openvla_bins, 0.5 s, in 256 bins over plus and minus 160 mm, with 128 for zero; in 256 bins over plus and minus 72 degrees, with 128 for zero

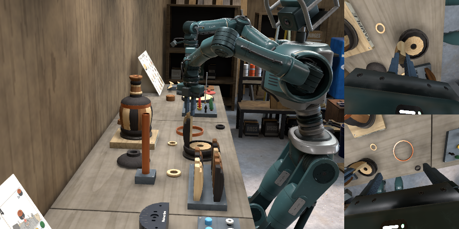R 87 -204 1915, -1 96 27, 7 -27 96, 110. L 75 -9 1695, -2 96 27, 83 16 -53, 16. Base. Camera 634, 2 -96 -27

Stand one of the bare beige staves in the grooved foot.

128 128 128 128 128 128 255 129 137 129 128 128 128 1 128 128 128
